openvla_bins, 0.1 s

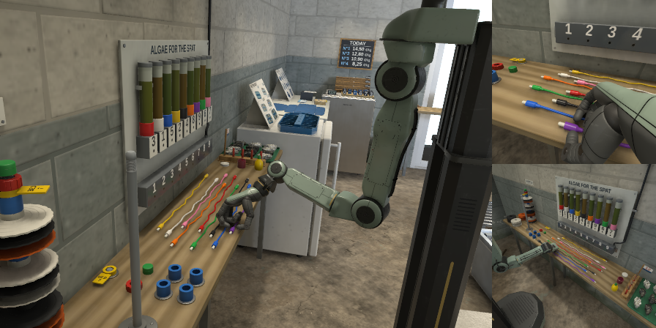R -46 229 1356, -17 96 -21, -97 -12 21, 10, tips 22 35 129, 24 77 131, 8 52 89, -13 49 80. Camera 1400, 5 -95 -31

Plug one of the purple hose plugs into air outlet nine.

128 130 129 128 128 128 16 128 128 128 128 127 128 128 128 128 128 128 128
